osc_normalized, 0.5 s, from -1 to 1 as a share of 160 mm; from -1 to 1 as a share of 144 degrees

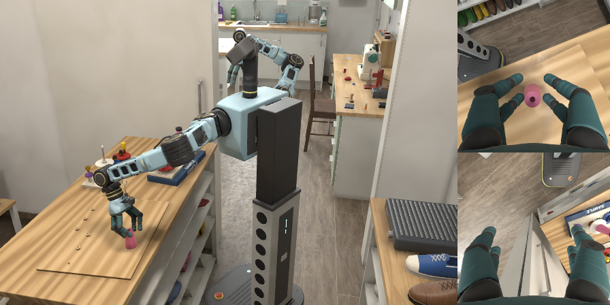R 392 -329 397, 0 0 -100, 0 100 0, 112, tips 19 -66 131, 19 66 131, -19 66 131, -19 -66 131. L 102 604 83, -44 -5 -90, -12 99 0, 31, tips 19 23 131, 19 -24 131, -19 -24 131, -19 23 131. Base. Camera -975 1264 979, 61 -67 -43, -74 -67 -1

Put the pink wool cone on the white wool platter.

[0.000, 0.000, 0.000, 0.000, 0.000, 0.000, -1.00, 0.000, 0.000, 0.000, 0.000, 0.000, 0.000, 0.000, 0.000, 0.000, 0.000, 0.000, 0.000, 0.001, -0.002, 0.004, -0.001, 0.000, 0.001, 0.76, 0.000, -0.046, 0.000, 0.000, 0.043, 0.000, 0.000, -0.003, 0.002, 0.000, -0.007, 0.000, 0.000, 0.000, 0.000]
